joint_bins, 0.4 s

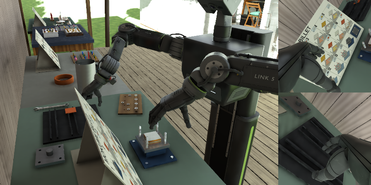R joints 112 71 -125 122 51 -61 77, 493 -306 84, -1 0 -100, 98 -22 -1, 56, tips 13 5 104, 20 73 105, 6 74 105, -8 34 55, -18 33 49. L joints 129 67 -113 122 101 -58 14, 458 199 243, 0 0 -100, -77 64 0, 81, tips 13 10 103, 18 -89 104, 3 -90 105, -11 -90 102, -24 -88 86. Torso joints 689. Base. Camera 854 658 619, -49 -76 -42, -84 54 0

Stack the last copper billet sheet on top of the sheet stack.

116 130 131 68 156 167 70 176 128 128 128 128 128 128 128 128 128 128 128 128 128 128 128 128 128 128 128 128 128 128 255 128 128 128 128 128 128 128 128 128 128 128 128 128 128 128 128 128 128 128
